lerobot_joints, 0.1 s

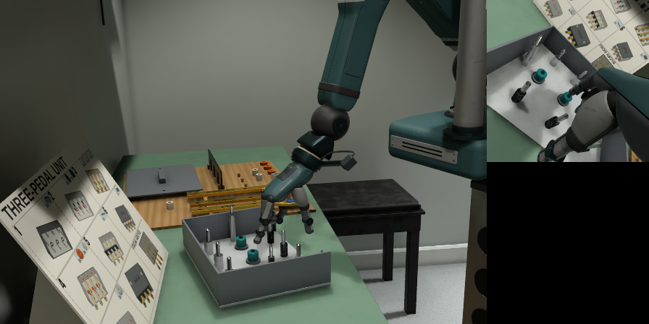R joints -84 37 125 -20 2, 92 496 839, -2 1 -100, 13 99 1, 67, tips 15 -9 124, 17 104 125, 6 44 79. Torso joints 640. Base. Camera -758 1020 1261, 86 -44 -27, -47 -88 -4
{"j1.pos": -84.4, "j2.pos": 37.2, "j3.pos": 124.8, "j4.pos": -19.6, "j5.pos": 2.2, "grip.pos": 70, "thumb_x.pos": 15.1, "thumb_y.pos": -8.5, "thumb_z.pos": 123.8, "index_x.pos": 17.5, "index_y.pos": 104.0, "index_z.pos": 124.5, "middle_x.pos": 5.8, "middle_y.pos": 43.9, "middle_z.pos": 79.4, "t1.pos": 639.9, "forward.pos": 0.0, "left.pos": 0.0, "turn_left.pos": 0.0}

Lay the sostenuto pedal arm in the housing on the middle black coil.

{"j1.pos": -84.4, "j2.pos": 37.2, "j3.pos": 124.8, "j4.pos": -19.6, "j5.pos": 2.2, "grip.pos": 74, "thumb_x.pos": 14.7, "thumb_y.pos": -12.7, "thumb_z.pos": 123.6, "index_x.pos": 15.7, "index_y.pos": 105.3, "index_z.pos": 124.2, "middle_x.pos": 6.1, "middle_y.pos": 44.0, "middle_z.pos": 75.4, "t1.pos": 639.9, "forward.pos": 0.0, "left.pos": 0.0, "turn_left.pos": 0.0}
